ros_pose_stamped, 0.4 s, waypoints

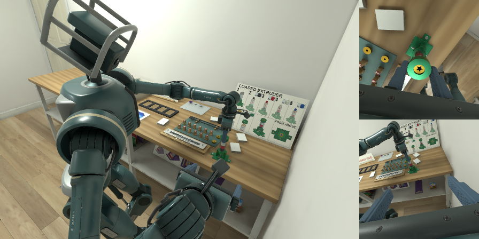R 369 -353 1130, 54 73 -41, 78 -62 -6, 110. L 573 71 939, 1 0 -100, -43 -90 0, 43. Base. Camera 219 -679 1510, 14 84 -52, 99 -13 4
right_pose: {position: {x: 0.3695, y: -0.3526, z: 1.1298}, orientation: {x: -0.763, y: -0.350, z: -0.476, w: 0.261}}
right_gripper: {position: 0.1100}
left_pose: {position: {x: 0.5727, y: 0.0706, z: 0.9387}, orientation: {x: -0.976, y: 0.219, z: -0.004, w: 0.000}}
left_gripper: {position: 0.0429}
base: {forward: 0.0000, left: 0.0000, turn_left: 0.000}

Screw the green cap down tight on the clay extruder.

right_pose: {position: {x: 0.3699, y: -0.3530, z: 1.1293}, orientation: {x: -0.763, y: -0.350, z: -0.476, w: 0.261}}
left_pose: {position: {x: 0.5726, y: 0.0699, z: 0.9376}, orientation: {x: -0.804, y: 0.595, z: -0.003, w: 0.004}}
left_gripper: {position: 0.0329}
base: {forward: -0.0003, left: 0.0000, turn_left: 0.000}
